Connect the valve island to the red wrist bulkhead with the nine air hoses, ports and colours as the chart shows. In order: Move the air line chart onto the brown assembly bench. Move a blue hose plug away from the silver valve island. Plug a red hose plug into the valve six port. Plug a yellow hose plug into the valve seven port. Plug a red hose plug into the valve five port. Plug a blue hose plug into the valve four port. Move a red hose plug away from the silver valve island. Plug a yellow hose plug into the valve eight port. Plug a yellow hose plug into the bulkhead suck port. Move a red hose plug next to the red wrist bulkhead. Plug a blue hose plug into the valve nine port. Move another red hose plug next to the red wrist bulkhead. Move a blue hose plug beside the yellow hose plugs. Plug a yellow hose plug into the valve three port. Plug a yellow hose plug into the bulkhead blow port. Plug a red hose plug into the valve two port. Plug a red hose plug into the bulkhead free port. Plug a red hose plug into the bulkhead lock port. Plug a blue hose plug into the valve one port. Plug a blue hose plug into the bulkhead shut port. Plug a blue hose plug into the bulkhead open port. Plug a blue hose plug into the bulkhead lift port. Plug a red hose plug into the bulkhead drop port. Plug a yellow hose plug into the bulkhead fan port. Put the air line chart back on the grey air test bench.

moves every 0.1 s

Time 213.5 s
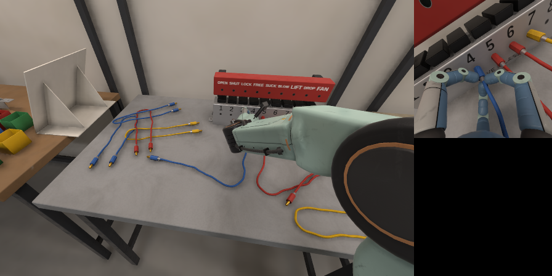C542 R544602388540539583540574446009t500483633i509506633m492505633e540529267

Rt500494501i510505500m489506500
Rt500493501i511506500m488507500
Rt500495500i508504501m490506500
Rm495503500
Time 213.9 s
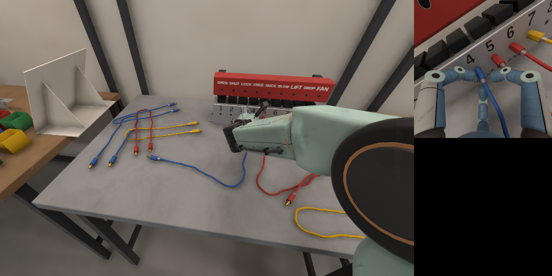C542 R544602388540539583540574446027t500477633i518511632m482510632e540529267

Rm499501500
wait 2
Rt500501500
hold
R500500499
R499500493
R497500486
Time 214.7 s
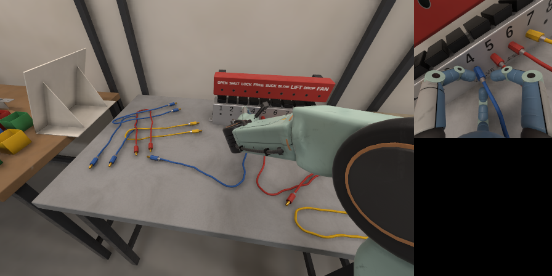C542 R544602387540539583540574446030t500477632i520511632m480512632e540529266

R494499478
R492498473
R488495470
R484492470
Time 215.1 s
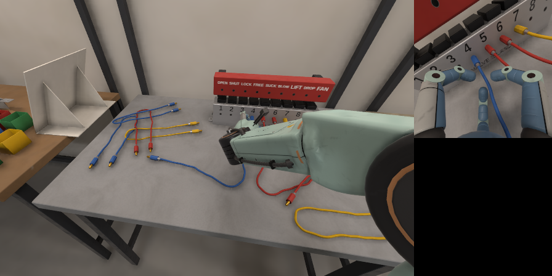C542 R540600376540539583540574446030t500477632i520511632m480512632e540524259

R482489475
R483488484
R490493492
R497498498
